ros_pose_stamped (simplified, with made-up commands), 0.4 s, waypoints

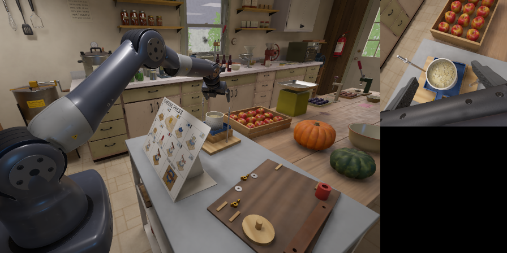R 772 329 260, 53 39 -75, 60 -80 1, 107. Base. Camera 206 -409 541, 43 79 -43, 88 -48 -1
pose: {position: {x: 0.7718, y: 0.3286, z: 0.2595}, orientation: {x: -0.888, y: -0.297, z: -0.334, w: 0.108}}
gripper: {position: 0.1067}
base: {forward: 0.0000, left: 0.0000, turn_left: 0.000}

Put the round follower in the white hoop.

pose: {position: {x: 0.7368, y: 0.2450, z: 0.2907}, orientation: {x: -0.887, y: -0.301, z: -0.332, w: 0.109}}
gripper: {position: 0.0487}
base: {forward: 0.0000, left: 0.0002, turn_left: 0.000}
